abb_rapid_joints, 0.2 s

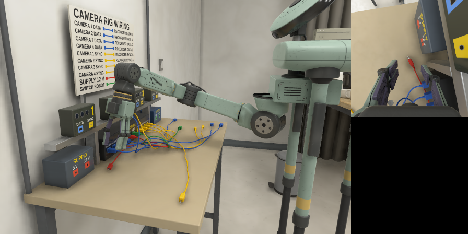R joints 22 101 -72 88 99 -91 -9, 752 268 97, 13 26 -96, 97 -23 7, 56. Torso joints 579. Base. Camera 336 999 381, 25 -94 -23, -97 -26 0
MoveAbsJ [22.0,100.7,-72.3,87.6,98.8,-91.0,-8.7], vmax, fine, tool0;
g_MoveTo 56.2;
Set_torso [579.2];
Set_base [0.0,0.0,0.0];

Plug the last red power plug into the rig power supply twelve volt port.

MoveAbsJ [20.2,99.0,-73.9,85.0,98.4,-89.8,-18.5], vmax, fine, tool0;
